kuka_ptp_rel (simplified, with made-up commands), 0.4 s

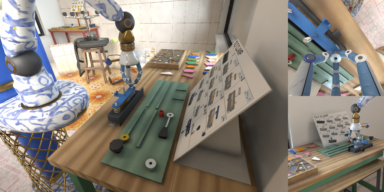R joints -1 22 35 115 -17 48 -60, 405 205 941, 0 -1 -100, -28 96 0, 23, tips 0 -19 146, 17 9 146, -18 10 146. Torso joints 521. Base. Camera 704 -356 1246, -34 79 -52, 93 36 -6

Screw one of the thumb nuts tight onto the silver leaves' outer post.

PTP_REL {A1 -0.14, A2 0.39, A3 -0.22, A4 0.20, A5 -0.35, A6 -0.54, A7 0.21}
GRIP(8.3)
SET_middle({middle_x -1.0, middle_y -2.0, middle_z 0.0})
